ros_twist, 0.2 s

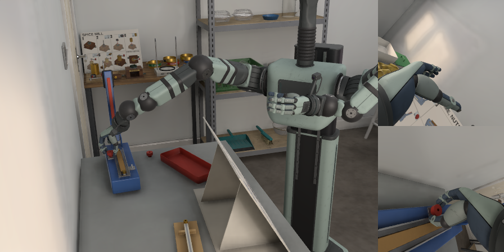R 569 -544 83, 0 -1 -100, 2 -100 1, 31, tips 13 17 104, 20 61 105, 5 61 105, -9 34 55. L 485 49 356, 37 -91 17, -92 -39 -10, 81, tips 13 10 103, 18 -89 104, 3 -89 105, -11 -90 102. Base. Camera 1606 509 755, -77 -52 -37, -54 84 -4

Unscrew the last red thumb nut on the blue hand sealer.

right_twist: {linear: {x: -0.002, y: 0.001, z: 0.002}, angular: {x: 0.00, y: 0.00, z: 0.08}}
right_gripper: {position: 0.023}
right_thumb: {thumb_x: 0.000, thumb_y: 0.015, thumb_z: 0.000}
right_index: {index_x: 0.000, index_y: -0.018, index_z: 0.000}
right_middle: {middle_x: 0.000, middle_y: -0.015, middle_z: 0.000}
right_ring: {ring_x: 0.000, ring_y: 0.000, ring_z: 0.000}
left_twist: {linear: {x: 0.000, y: 0.000, z: 0.000}, angular: {x: 0.00, y: 0.00, z: 0.00}}
left_gripper: {position: 0.081}
left_thumb: {thumb_x: 0.000, thumb_y: 0.000, thumb_z: 0.000}
left_index: {index_x: 0.000, index_y: 0.000, index_z: 0.000}
left_middle: {middle_x: 0.000, middle_y: 0.000, middle_z: 0.000}
left_ring: {ring_x: 0.000, ring_y: 0.000, ring_z: 0.000}
cmd_vel: {linear: {x: 0.000, y: 0.000}, angular: {z: 0.00}}
